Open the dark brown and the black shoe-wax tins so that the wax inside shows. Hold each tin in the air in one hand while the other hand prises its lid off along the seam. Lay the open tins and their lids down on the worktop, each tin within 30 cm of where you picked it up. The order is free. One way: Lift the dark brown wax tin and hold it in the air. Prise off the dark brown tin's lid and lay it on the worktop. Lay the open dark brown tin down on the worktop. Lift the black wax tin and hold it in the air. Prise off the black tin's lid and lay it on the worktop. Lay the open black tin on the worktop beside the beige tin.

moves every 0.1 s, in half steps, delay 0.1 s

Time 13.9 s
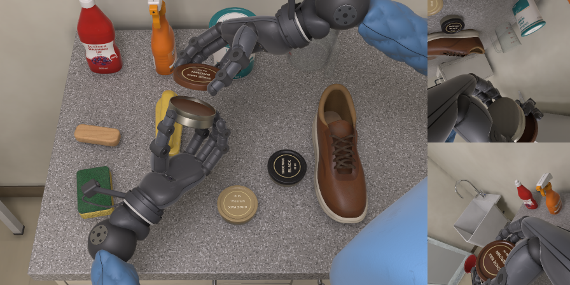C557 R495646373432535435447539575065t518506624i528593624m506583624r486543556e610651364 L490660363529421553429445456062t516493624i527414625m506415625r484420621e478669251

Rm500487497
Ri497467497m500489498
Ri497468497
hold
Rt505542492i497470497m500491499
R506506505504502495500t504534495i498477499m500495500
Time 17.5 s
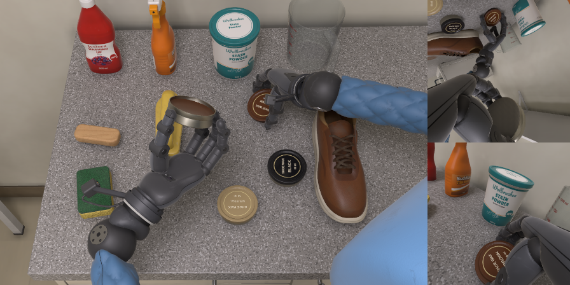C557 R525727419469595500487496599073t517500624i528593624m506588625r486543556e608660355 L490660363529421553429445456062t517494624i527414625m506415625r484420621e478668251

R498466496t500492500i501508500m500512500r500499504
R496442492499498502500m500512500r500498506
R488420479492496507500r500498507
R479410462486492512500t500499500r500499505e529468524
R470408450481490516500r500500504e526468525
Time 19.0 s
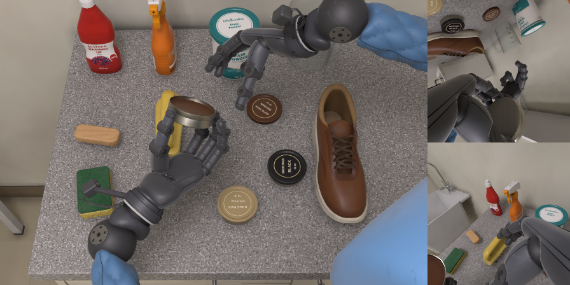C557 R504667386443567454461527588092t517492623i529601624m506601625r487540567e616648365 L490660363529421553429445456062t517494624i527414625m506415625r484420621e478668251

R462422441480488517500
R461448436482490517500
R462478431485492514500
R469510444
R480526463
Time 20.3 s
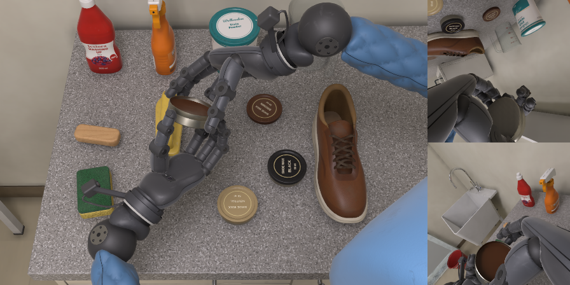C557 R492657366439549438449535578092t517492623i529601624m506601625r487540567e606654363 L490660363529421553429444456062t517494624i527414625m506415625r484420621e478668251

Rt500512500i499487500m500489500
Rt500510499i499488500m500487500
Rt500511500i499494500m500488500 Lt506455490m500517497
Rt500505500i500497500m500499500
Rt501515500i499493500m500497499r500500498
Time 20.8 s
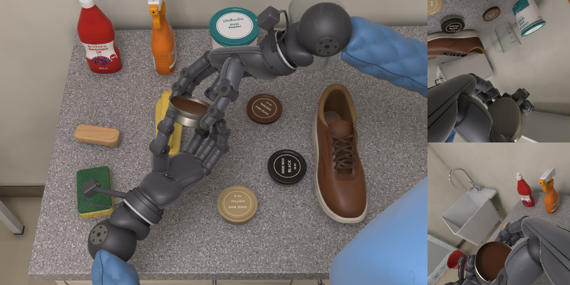C557 R492657366439549438449535578066t517505623i527587624m506588625r487540567e606654363 L490660363529421553429444456062t516494624i527414625m506415625r484420621e478668251

Rt501525498i499488500m500492499r500500497
Rt501528498i499486500m500489499
Rt501528496i499483499m500487498r500500497
Rt502528497m500486498r500500497
hold
Rr500500497
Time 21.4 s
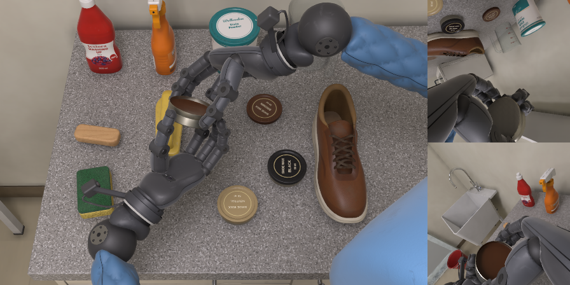C557 R492657366439549438449535578064t517507624i527587625m506588624r487540562e606654363 L490660363529421553429444456062t517494624i527414625m506415625r484420621e478669251

Lt503476498i499515499m500509499
L498498496t501500500i500501500m500501500
Rr500501498 Lt500501500i500499500m500499500r500499500
L499500494t500501500i500499500m500499500r500498500
L494506488499500502500t500501500i500498500m500498500r500497500
Rr500501498 L487516478498502503500t500502500i500498500m500498500r500496500
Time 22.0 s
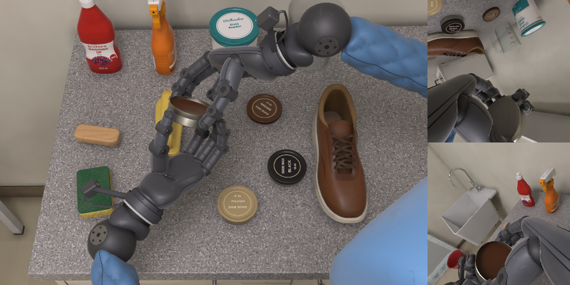C557 R492657366439549438449535578064t517507624i527587625m506588624r487541558e606654363 L490660363529421553429444456067t517496624i527412625m506413625r484419621e478669251

R505496504504500498500 L482524471498502503500t500507500i501492500m500492500r499488500
R514496515508502496500 L480526470498502503500t500511500i501487500m500487500r499485500
R524506531513502492500 L487520478499502504500t500511499i501488500m500487500r499486500
R535526544521502486500 L494508488r499490500
R540544550528504483500 Li500501500
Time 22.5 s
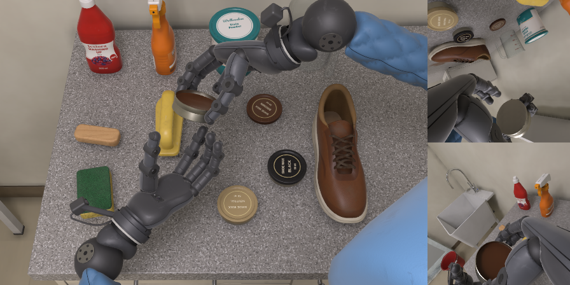C557 R495658370440555442451532581064t516507624i527587625m506588624r486542556e609652364 L486666357533423554431441458092t517507624i529398625m506400625r483403621e475669247

R537556550530504483500 Lt501500500
R529568544529504482500 Lt500499500
R522578537528504483500 Li500496499
R516586529526504485500
R509592522524504485500
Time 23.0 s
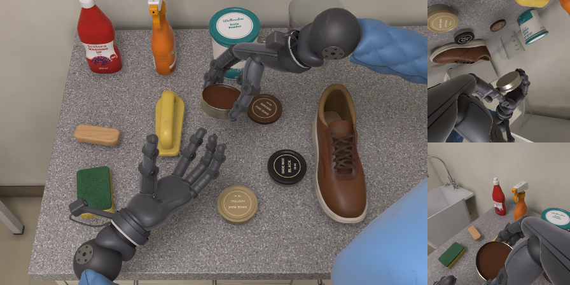C557 R504676384449577461458517589064t516507624i527587625m506588624r486542556e614650364 L486667357533423554431441458093t517509623i528402626m506397625r482398621e475669247

R504594518522504487500
R501594516521504488500e481528478
R499594514518504489500
R498594513518504489500
R498594509514502491500
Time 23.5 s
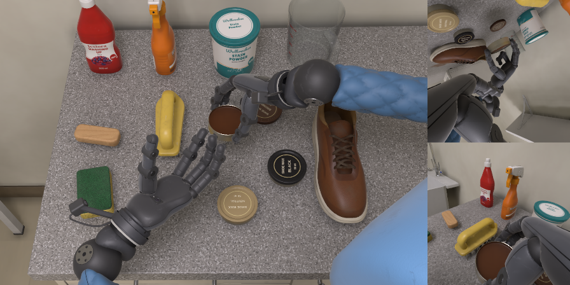C557 R505703391458588479462504592064t516507624i527587625m506588624r486542556e611657358 L486667357533423554431441458095t517509623i529398625m506397625r482398621e475669247

R501590506512502494500
R500576503508502496500
R500554500504502498500
R500530500
R501510498
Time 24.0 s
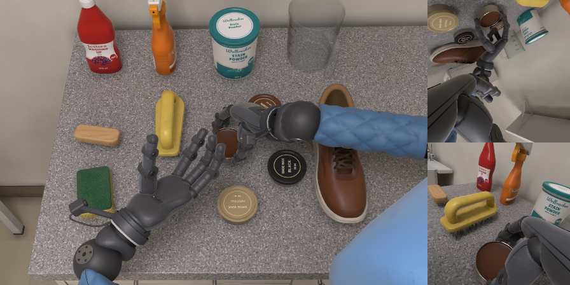C557 R505726394463592488463498593064t516507624i527587625m506588624r486542556e604665350 L486667357533423554431441458095t517509623i529398625m506397625r482398621e475669247

R501500496
hold
hold
Rt502514499i499492500m500493499
R501498496t500501500i500500501m500499500 L500494497
R501496496t500499500i500501500m500501500
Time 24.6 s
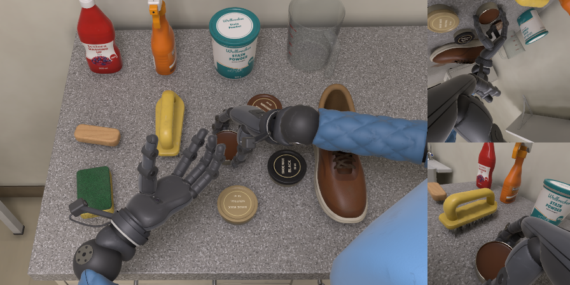C557 R505727394463592488463497593065t517506624i527587624m506588624r486542556e603665349 L486667357533423554431441458095t517509623i529398625m506397625r482398621e475669247

R501492498t500499500i500501500m500502500 L501496496
R501470498t500499500i500502499m500502500 L501504488500498500500
R505446496501500498500t500498500i500503500m500503500e517482520 L501514478
R532440481502500491500t500492500i501508500m500508500r500499504 L501518468500496500500
R561448468503502482500t500487499i501512500m500513500r500499505 L501520466
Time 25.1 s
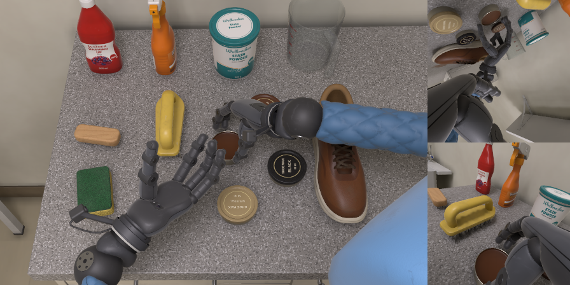C557 R506720393464593489464497593072t516503624i528591624m506592624r486542556e606663351 L486668355532423555431441458095t517509623i529398625m506397625r482398621e475670245

R580468460506504479500t500487499i501509500m500512500r500500506 L503522462500496500500
R587484458505504476500r500499506 L502520461500496500500
R588496456506502475500i500504500r500499505 L501520466
R580500460506502475500 L499516472500498500500
R559512472503502482500r500500502 L500512477
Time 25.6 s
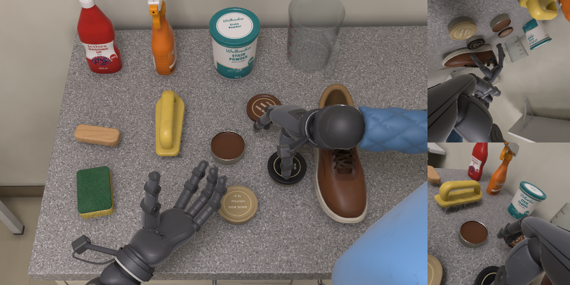C557 R529715383484599495466500594096t516489622i529604624m506605624r487540565e622658350 L486675346531423556433441456095t517509623i529398625m506397625r482398621e478673236

R536520482503502490500 L500510480500498500500
R516514489
R504504495
hold
hold
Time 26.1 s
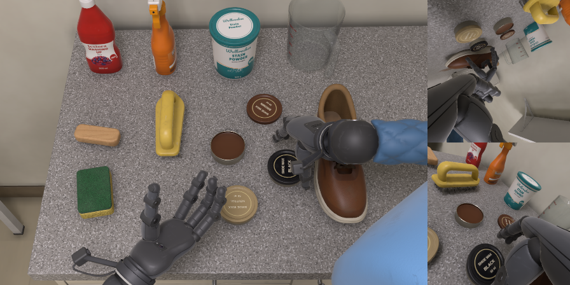C557 R536718380491600496467500594096t516489622i529603625m506605624r487540567e626657348 L486677343530423557433441455095t517509623i529398625m506397625r482398621e479674233

R496518499e490504503
R493538500 L501498496
R492544497
R495536496
R498520496
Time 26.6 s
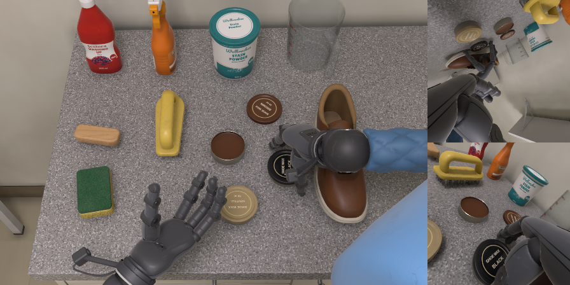C557 R535726380491600496467501594096t516489622i529603625m506605624r487540567e624659347 L486677343530423557433441455095t517509623i529398625m506397625r482398621e479674233

hold
hold
R501498498t500507501i500498500m500497500 L501496498
Rt500513501i499493500m500491500
Rt500515501i499490500m500487500 L501496498
Rt500512500i499491499m500487500
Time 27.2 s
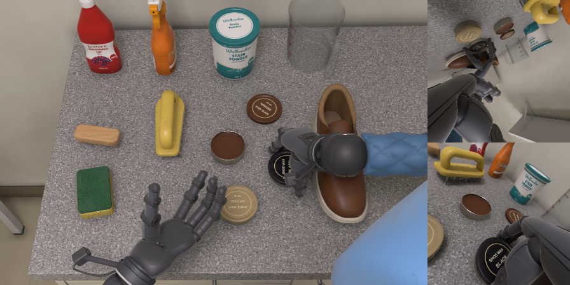C557 R535728380491599497467500594089t516495623i528599626m506602624r487540567e623660346 L486676343530423557433441455095t517509623i529398625m506397625r482398621e479674233

Rt500504500i499492499m500487500
Rt500498500i500503500m500488500
Rt501514500i500496501m500499500r500500499
Rt502527499i499492501m500497500r500500497
Rt502535496i499486500m500493499
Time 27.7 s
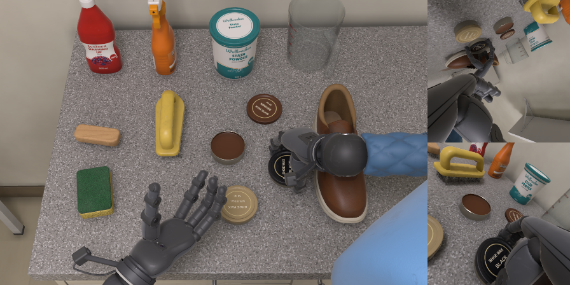C557 R535728380491600497467500594072t516501623i528593625m506588624r487540567e623660346 L486676343530423557433441455095t517509623i529398625m506397625r482398621e479674233

R501494498t502530497m500489500r500500497
R500472500i499484500m500488499r500500497
R497444498497498500500t503526497m500487499r500500497
R487422490495498504500t503527497i499484501r500500497
R473414482490496507500
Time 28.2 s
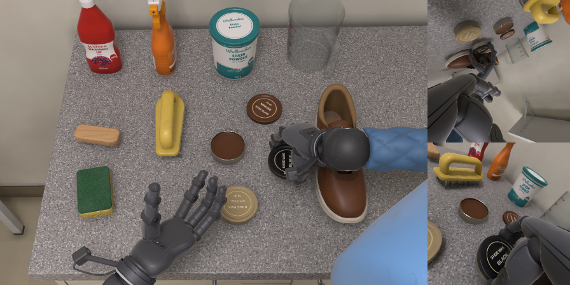C557 R535722380491599496467501594068t516508624i528593624m506591624r487541562e624658347 L486676343530423557433441455095t517509623i529398625m506397625r482398621e479674233

R459414474482494511500r500501497e489484532
R451420468476494515500e482488531
R448424469476494515500
R448426466476494515500r500501498
R446426465475492516500
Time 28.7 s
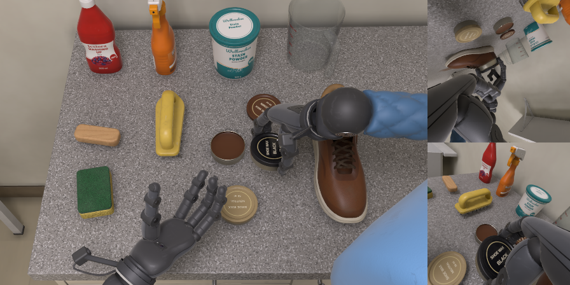C557 R523700373481596478462513591068t516508624i528594624m506591624r487542558e621655354 L486676343530423557433441455095t517509623i529398625m506397625r482398621e479674233

R446426465475492516500
R446426465475494516500
R445426466475494516500
R445426466477492518500
R446430465478492516500
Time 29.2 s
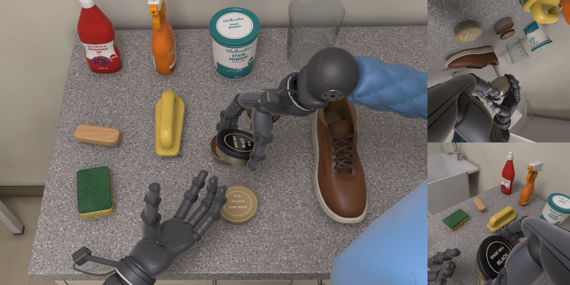C557 R508680363469584455453527584068t516508624i528594624m506591624r486542556e610657358 L486676343530423557433441455095t517509623i529398625m506397625r482398621e479674233

R443438462479494514500
R441450458482496511500 L501496498
R450472460490498507500 L507484508
R464490468 L512470517
R482498481 L513464520
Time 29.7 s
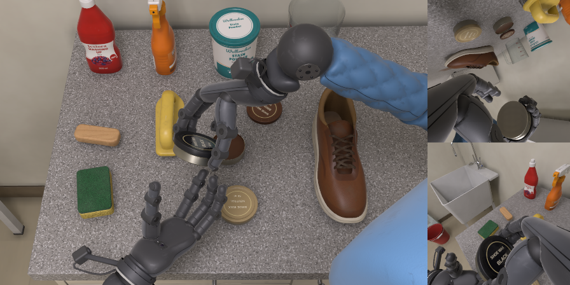C557 R493666353463571440445535576068t516508624i528594624m506591624r486542556e595660359 L487675344530423557433441455095t517509623i529398625m506397625r482398621e479674233

R495498494500500500500 L511468518
L509480512
hold
hold
hold
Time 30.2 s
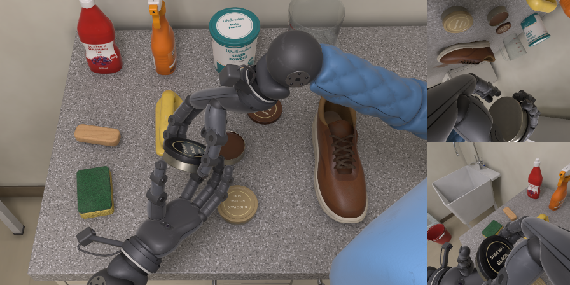C557 R490666351463571440445535576068t516508624i528594624m506591624r486542556e592660359 L489669348530423557433441455095t517509623i529398625m506397625r482398621e479674235

hold
hold
R503498500
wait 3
L498496499499500502500t500492501i500505500m500505500r500504500
L497496500498500503500t500486501i499511500m500510500r501510500e486496499
L499496502496500502500t500487501i499511500m500511500r501511500e486496499
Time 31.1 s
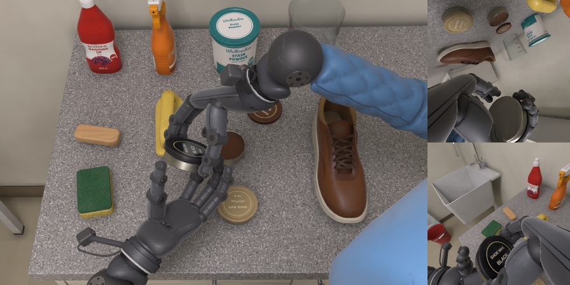C557 R490666351463571440445535576068t516508624i528594624m506591624r486542556e592660359 L489669348530424557433440455092t517507623i529399625m506398625r483399621e479674235

L500496500496500502500t500490500i499510500m500511500r501511500
L501496498t500490500i499511500m500512500r501511500
Lt500501500i500499500m500512500r501511500
Lt500500499i500499500m500500499r500503500
Lt501481499i500508500m500503499
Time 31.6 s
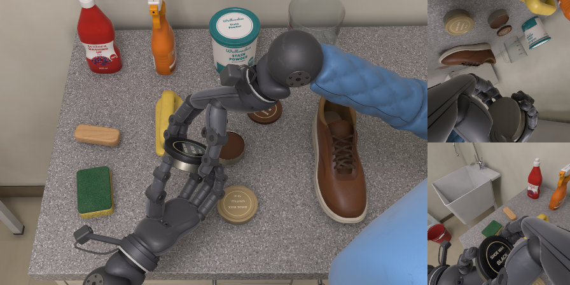C557 R490666351463571440445535576068t516508624i528594624m506591624r486542556e592660359 L489669349532426559434438457066t517495624i527411625m506414625r484417621e476673235

R501498498 Lt502462494i499519499m500508498
Lt504451488i498527497m500514498
Lt504454488
Lt505453487i498529496m500518497r500502500
Rt505527497i498483501r500501500
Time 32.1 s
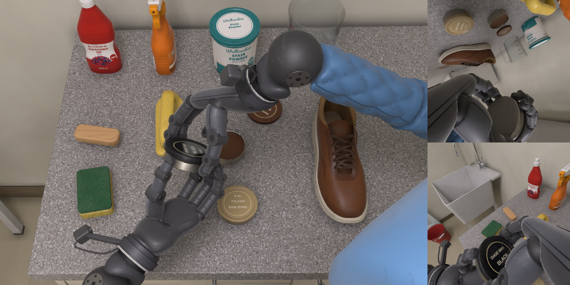C557 R490666351463571440445535576068t515508623i528593624m506591624r486542556e592660359 L489669349532425559434438457063t515491624i527411625m506411625r484416621e476673235

Lt506454487
Rt504521498i499488501m500490499
R501496498499502502500t501507500i500496500m500497500r500499500
R501496498496502505500t499500500i500501500m500501500
R501498498492502507500t500499500i500501500
R503498500491504508500t500499500i500502500m500502500
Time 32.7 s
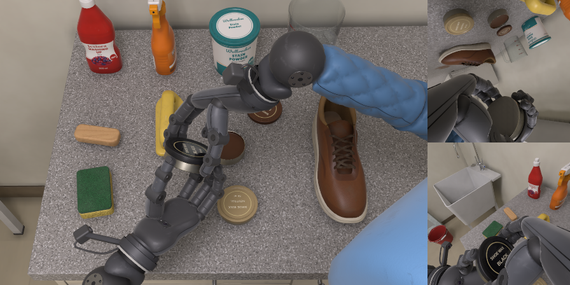C557 R490666351461569439444535575072t514505623i528595624m506592624r486542556e593661358 L489669349532425559434438457063t515490624i527411625m506411625r484418621e476673235

R503498502489506512500t501499500i500502500m500502500
R503498502484508518500t501494500i500505500m500506500r500500502
R504500501480510523500t502487500i500505501m500511500r500499505
R506500502478510523500t502487500m500508500r500499505
R506500502478510523500t502494500m500502500r500499505 Lt508455487m500519496
